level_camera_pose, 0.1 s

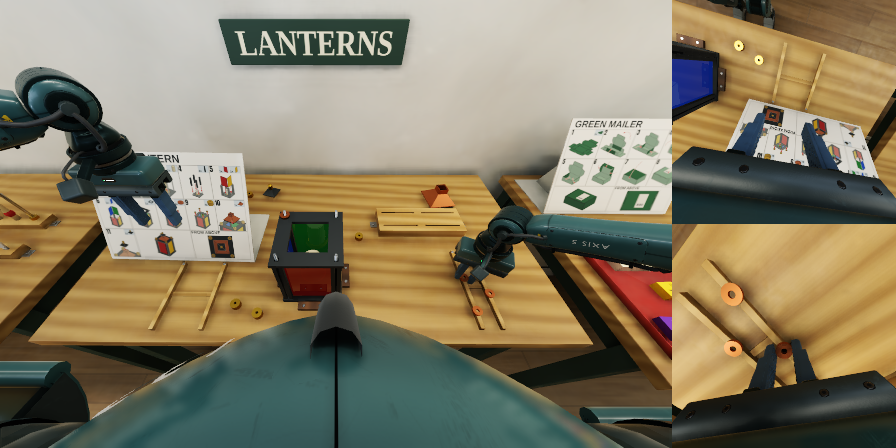R 345 541 291, 0 100 0, -90 0 44, 22. L -340 314 293, -1 100 -2, -100 -1 -1, 52. Base. Head 0 49. Camera 564, 0 75 66, 100 0 0
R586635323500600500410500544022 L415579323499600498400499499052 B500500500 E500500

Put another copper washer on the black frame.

R586635323500600500410500544000
